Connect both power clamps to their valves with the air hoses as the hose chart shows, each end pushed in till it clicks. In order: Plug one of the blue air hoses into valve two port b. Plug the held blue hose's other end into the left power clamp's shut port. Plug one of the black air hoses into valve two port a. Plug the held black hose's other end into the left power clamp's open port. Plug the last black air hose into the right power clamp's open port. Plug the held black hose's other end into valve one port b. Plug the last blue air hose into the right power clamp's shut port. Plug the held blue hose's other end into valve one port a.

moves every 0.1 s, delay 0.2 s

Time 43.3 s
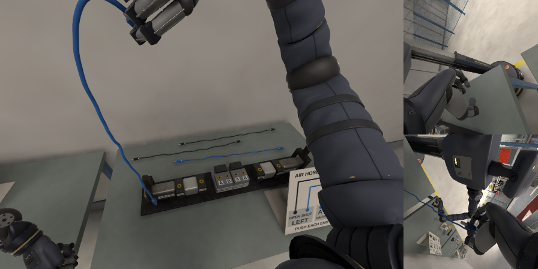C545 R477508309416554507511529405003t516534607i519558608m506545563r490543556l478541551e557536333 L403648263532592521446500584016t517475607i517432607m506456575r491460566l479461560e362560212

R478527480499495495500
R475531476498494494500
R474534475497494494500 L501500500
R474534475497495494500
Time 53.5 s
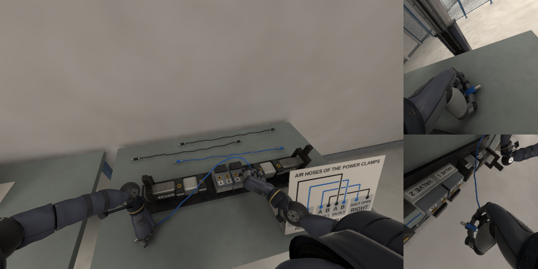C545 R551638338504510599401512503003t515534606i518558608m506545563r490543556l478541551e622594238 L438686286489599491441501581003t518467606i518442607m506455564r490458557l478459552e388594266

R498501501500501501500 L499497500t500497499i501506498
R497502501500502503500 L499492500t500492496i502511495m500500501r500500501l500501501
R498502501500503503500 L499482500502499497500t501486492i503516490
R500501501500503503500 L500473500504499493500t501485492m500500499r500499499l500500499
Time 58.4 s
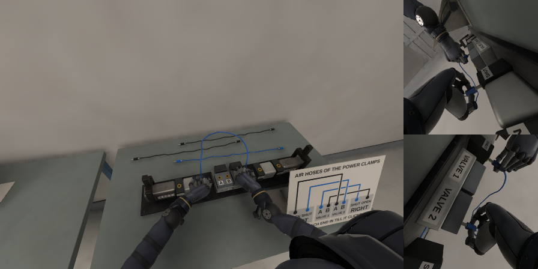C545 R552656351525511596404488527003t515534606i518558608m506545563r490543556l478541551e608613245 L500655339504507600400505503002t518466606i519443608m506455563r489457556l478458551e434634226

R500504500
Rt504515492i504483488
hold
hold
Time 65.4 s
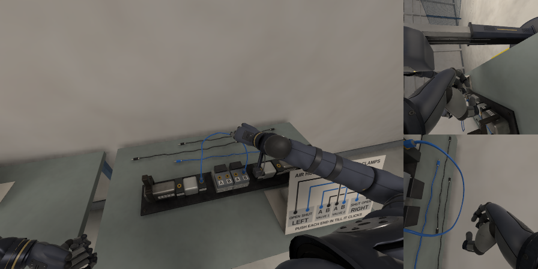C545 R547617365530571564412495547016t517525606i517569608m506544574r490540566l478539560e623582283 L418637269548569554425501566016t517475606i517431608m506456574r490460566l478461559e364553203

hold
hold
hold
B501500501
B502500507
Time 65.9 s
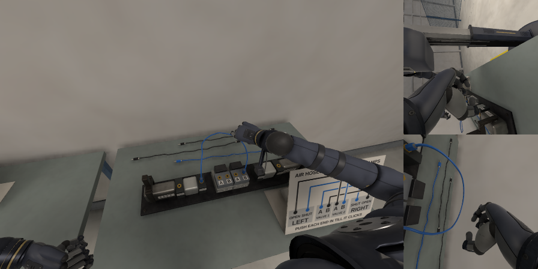C545 R547617365529571563412495547016t517525606i517569608m506544574r490540566l478539560e623582283 L417637269548569554425501566016t517475606i517431608m506456574r490460566l478461559e364553202

B505500518
B508500532
R498500501 B511500543
R497500502 B513501552
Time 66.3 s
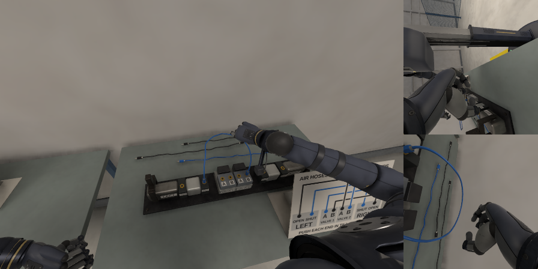C545 R547617365529571564412495546016t517525606i517569608m506544574r490540566l478539560e624582280 L417637269548569554425501566016t517475606i517431608m506456574r490460566l478461559e363553205

L499500500 B516501560
B517501565
B518501568
L500500499 B518501571
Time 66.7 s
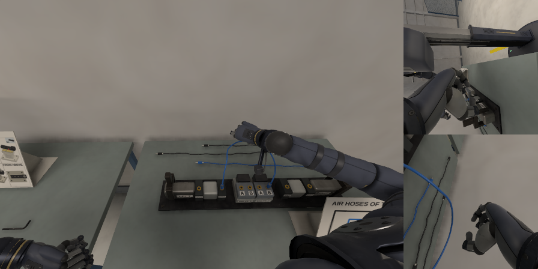C545 R546617365529571563412495547016t517525606i517569608m506544574r490540566l478539560e623583283 L417637269548569554425501566016t517475606i517431608m506456574r490460566l478461559e364553202

R499499499 B518501571
L499500500500499500500 B517501568
B515501563
B513501555
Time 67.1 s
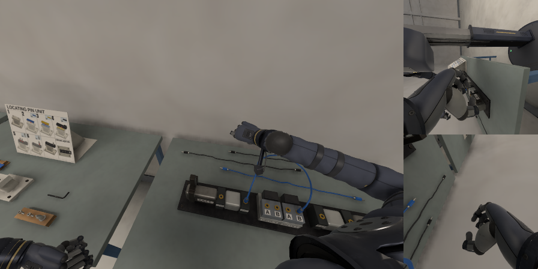C545 R546617365530572563412495547016t517525606i517569608m506544574r490540566l478539560e624583279 L417637269548569554424501565016t517475606i517431608m506456574r490460566l478461559e364553205

R501500499 B510501545
B507501533
R502500499 B504500520
hold
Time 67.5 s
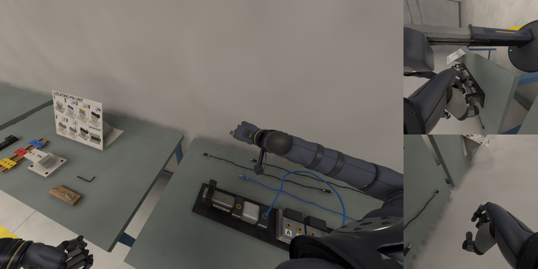C545 R546617365530572563412495547016t517525606i517569608m506544574r490540566l478539560e623583282 L417637269548569554424501565016t517475606i517431608m506456574r490460566l478461559e364552203

R502500499 L502499500500501500500
hold
hold
R500499500
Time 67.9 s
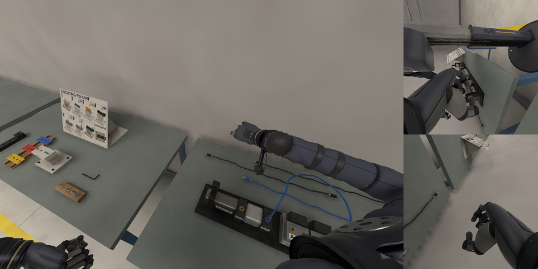C545 R547617365529572563412495547016t517525606i517569608m506544574r490540566l478539560e623582283 L417637269548569554425501566016t517475606i517431608m506456574r490460566l478461559e364553203

hold
hold
L500500500
hold
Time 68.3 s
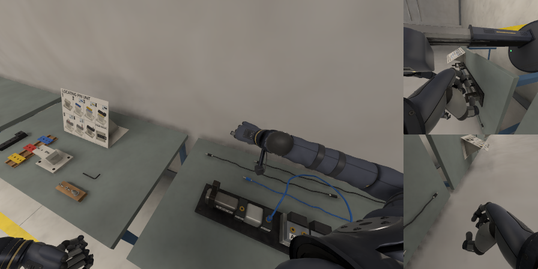C545 R547617365529571563412495547016t517525606i517569608m506544574r490540566l478539560e623582283 L417637269548569554425501566016t517475606i517431608m506456574r490460566l478461559e364553202

hold
R503507503498505504500
R506515506495511508500
R508521507493515511500
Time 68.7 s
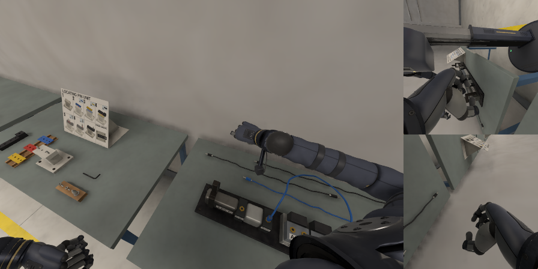C545 R548619365530574560414493551016t517525606i517569608m506544574r490540566l478539560e623583283 L417637269548569554425501566016t517475606i517431608m506456574r490460566l478461559e364553203

R510525506492518513500
R511528504492520514500
R511530501492522515500
R512531497492523515500
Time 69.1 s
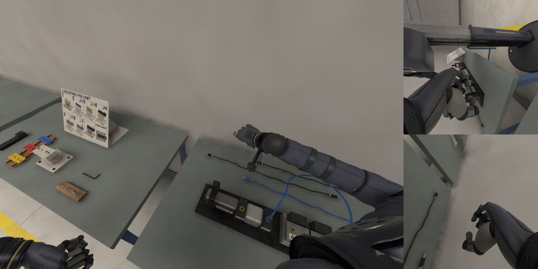C545 R552631367528586542434485574016t517525606i517569608m506544574r490540566l478539560e619592280 L417637269548569554425501566016t517475606i517431608m506456574r490460566l478461559e364553202

R513530494493524515500
R513530491493524514500
R512529488494524514500
R512527486494524514500
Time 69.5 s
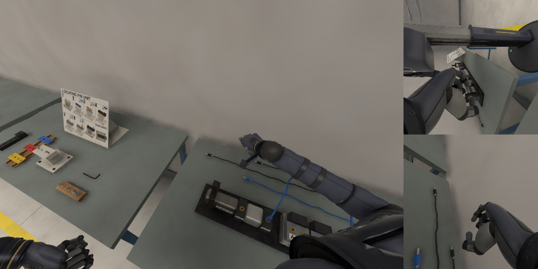C545 R556643364520595525464483592016t517525606i517569608m506544574r490540566l478539560e614602274 L417637269548569554425501566016t517475606i517431608m506456574r490460566l478461559e364553202

R511525483494524513500
R510523482495524513500
R510521482495524513500
R509518482495523513500
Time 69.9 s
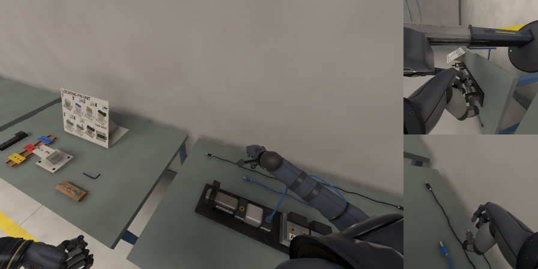C545 R561656355504599511508489599016t517525606i517569608m506544574r490540566l478539560e609612263 L417637269548569554425501566016t517475606i517431608m506456574r490460566l478461559e364553202

R508515483496522512500
R506512486497519509500
R504508489498514507500e492507488
R502504494499507504500
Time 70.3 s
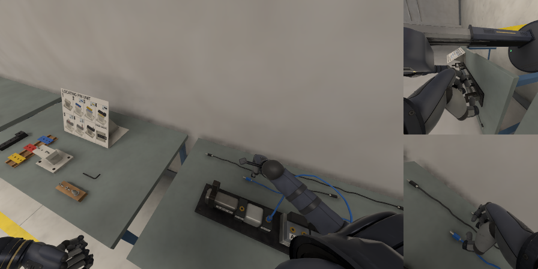C545 R564662349491599506536498593016t517525606i517569608m506544574r490540566l478539560e602618254 L417637269548569554425501566016t517475606i517431608m506456574r490460566l478461559e364553203

R501501498499502501500
hold
hold
hold
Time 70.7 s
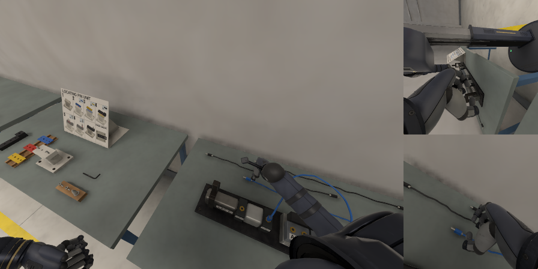C545 R564662347487599506543500590016t517525606i517569608m506544574r490540566l478539560e602618252 L417637269548569554425501566016t517475606i517431608m506456574r490460566l478461559e364553202

hold
hold
R500499501
hold
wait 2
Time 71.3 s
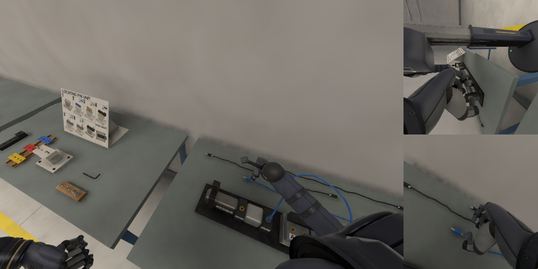C545 R564662348487599506542500591016t517525606i517569608m506544574r490540566l478539560e602618253 L417637269548569554425501566016t517475606i517431608m506456574r490460566l478461559e364553202

Re507494504
Re521482513
R500500500e529474520
Re528470523
Re525469524
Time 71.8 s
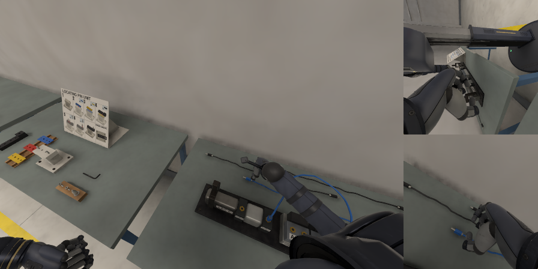C545 R564662348488599506542500591016t517525606i517569608m506544574r490540566l478539560e609612258 L417637269548569554425501566016t517475606i517431608m506456574r490460566l478461559e364553203

Re522469525
Re518471525
Re514472524
Re511473523
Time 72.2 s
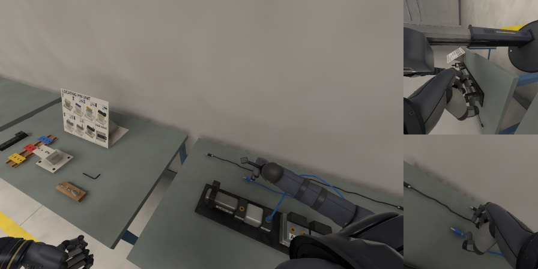C545 R564662348488599506542500591016t517525606i517569608m506544574r490540566l478539560e619599268 L417637269548569554425501566016t517475606i517431608m506456574r490460566l478461559e364553202

Re508475521
Re505477520
Re504479518
Re502481517
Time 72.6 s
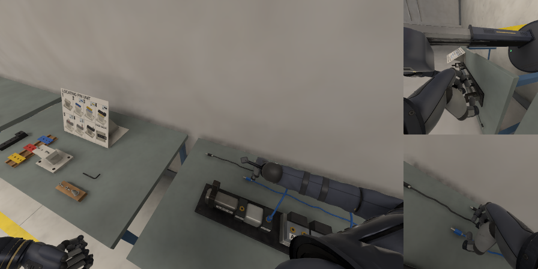C545 R564662347488599506542500591016t517525606i517569608m506544574r490540566l478539560e622588277 L417637269548569554425501566016t517475606i517431608m506456574r490460566l478461559e364553202

Re501484515
Re500485514
Re500486513
Re499486513
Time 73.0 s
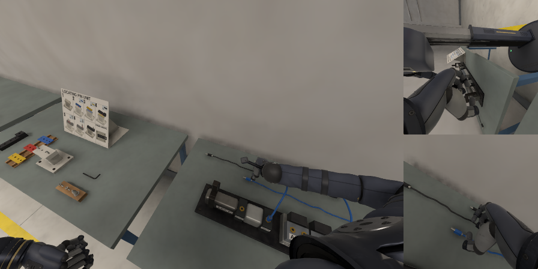C545 R564662347488599506542500591016t517525606i517569608m506544574r490540566l478539560e623581284 L417637269548569554425501566016t517475606i517431608m506456574r490460566l478461559e364553203

Re499487512
Re498488511
Re498488511
Re498489510
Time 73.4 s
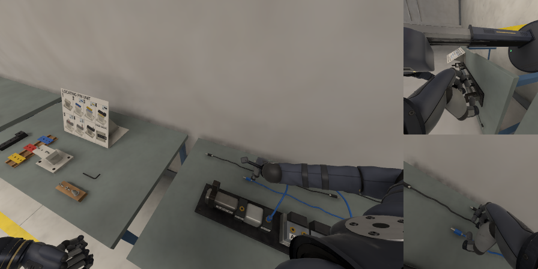C545 R564662347488599506542500591016t517525606i517569608m506544574r490540566l478539560e622575289 L417637269548569554425501566016t517475606i517431608m506456574r490460566l478461559e364553202

Re497490510
Re497488511
Re496491510
hold
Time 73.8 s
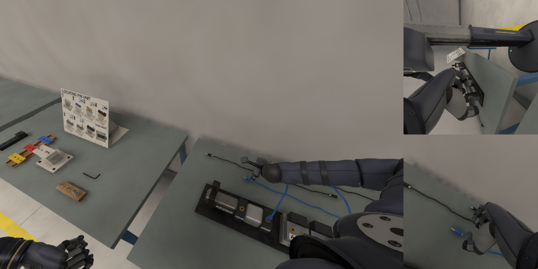C545 R564662347488599506542500591016t517525606i517569608m506544574r490540566l478539560e621570294 L417637269548569554425501566016t517475606i517431608m506456574r490460566l478461559e364553202

hold
hold
R500510500
R500520502e493507508
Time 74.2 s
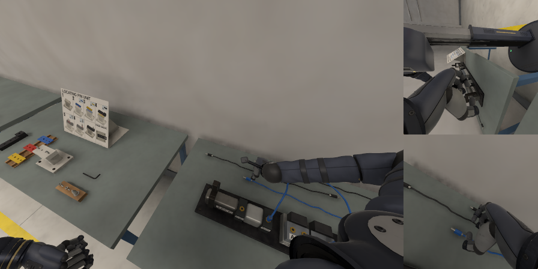C545 R564662347488599506542500591016t517525606i517569608m506544574r490540566l478539560e621569295 L417637269548569554425501566016t517475606i517431608m506456574r490460566l478461559e364553202

R499527503e490511510
R499530504e488515510
R498532502500499500500
R499530502
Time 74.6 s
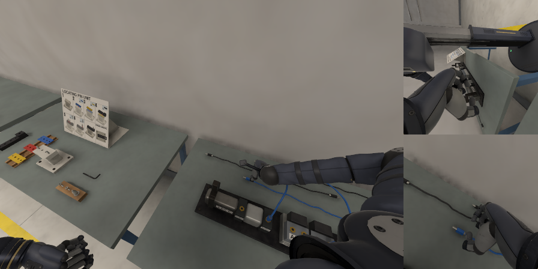C545 R564672348487599506542500591016t517525606i517569608m506544574r490540566l478539560e617574299 L417637269548569554425501566016t517475606i517431608m506456574r490460566l478461559e364553202

R500525501
R500519501
R500513500
R499507500
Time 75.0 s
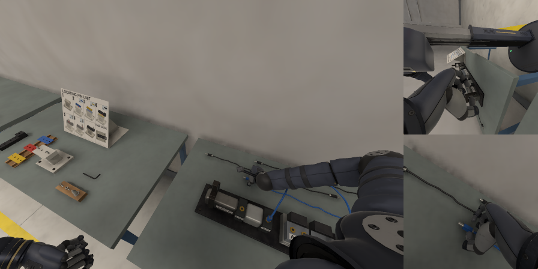C545 R564685349487599505542500591016t517525606i517569608m506544574r490540566l478539560e612581301 L417637269548569554425501566016t517475606i517431608m506456574r490460566l478461559e364553203

hold
hold
Rt500504501i500496501
R500501500
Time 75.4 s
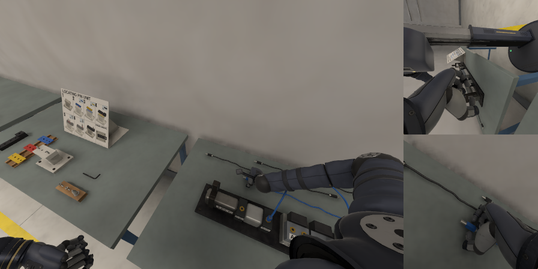C545 R564686350487599506542500591016t517525606i517569607m506544574r490540566l478539560e612582301 L417637269548569554425501566016t517475606i517431608m506456574r490460566l478461559e364553203

Ri500495500
Rt501503500i501495500
Ri501495500
Rt500502500i500495500
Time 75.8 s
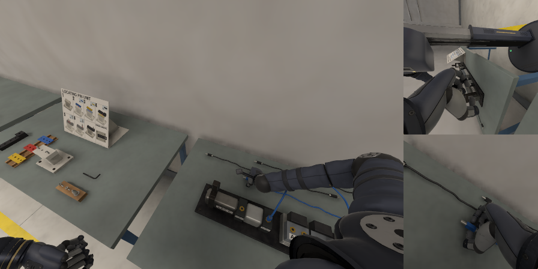C545 R563686350487599506542500591010t517529606i518564608m506544574r490540566l478539560e612582302 L417637269548569554425501566016t517475606i517431608m506456574r490460566l478461559e364553203

Rt500503500i500495500
Rt500499500i500499500
Rt500502499i500498499m500499498r500500499l500501499
R499502500i500497498m500500497r500500497l501500497
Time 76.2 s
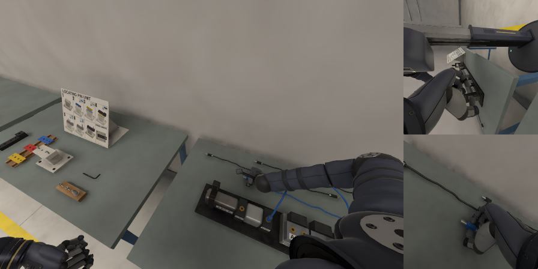C545 R564686350487599506542500591006t518531606i518559608m506544574r490540566l478539560e612582301 L417637269548569554425501566016t517475606i517431608m506456574r490460566l478461559e364553203

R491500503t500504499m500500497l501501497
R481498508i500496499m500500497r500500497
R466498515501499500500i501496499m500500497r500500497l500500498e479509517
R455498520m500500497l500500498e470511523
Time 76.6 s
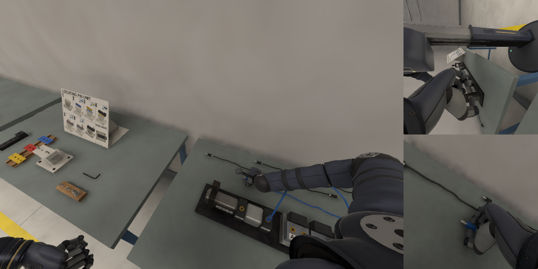C545 R561686350487599506542500591005t517532606i518559607m506544571r490540563l479540557e609583303 L417637269548569554425501566016t517475606i517431608m506456574r490460566l478461559e364553203

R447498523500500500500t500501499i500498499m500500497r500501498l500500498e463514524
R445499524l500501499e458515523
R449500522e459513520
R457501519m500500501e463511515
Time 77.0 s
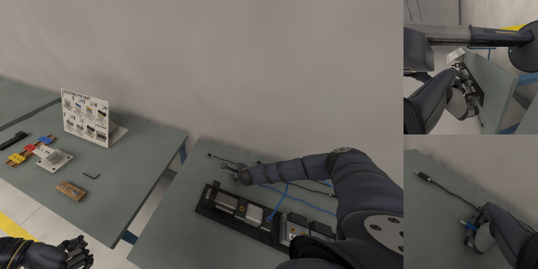C545 R538686360487599506541500591004t518532606i518559608m507544567r491541560l479540554e594589313 L417637269548569554425501566016t517475606i517431608m506456574r490460566l478461559e364553202

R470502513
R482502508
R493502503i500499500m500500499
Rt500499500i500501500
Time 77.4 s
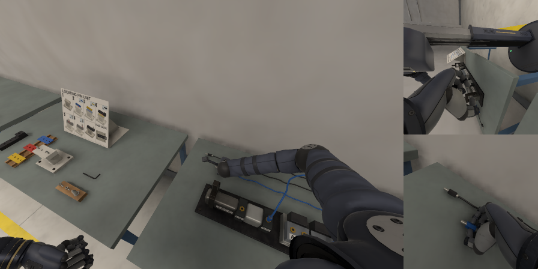C545 R525686366487599506541500591004t517532606i518559607m507544568r491541560l479540554e582593317 L417637269548569554425501566016t517475606i517431608m506456574r490460566l478461559e364553202

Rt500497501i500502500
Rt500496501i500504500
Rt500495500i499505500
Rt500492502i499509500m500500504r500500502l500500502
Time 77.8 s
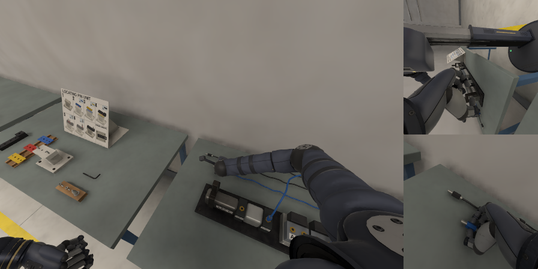C545 R523686367487599506541500591006t517531606i518560607m507544567r491541560l479540554e581593318 L417637269548569554425501566016t517475606i517431608m506456574r490460566l478461559e364553203

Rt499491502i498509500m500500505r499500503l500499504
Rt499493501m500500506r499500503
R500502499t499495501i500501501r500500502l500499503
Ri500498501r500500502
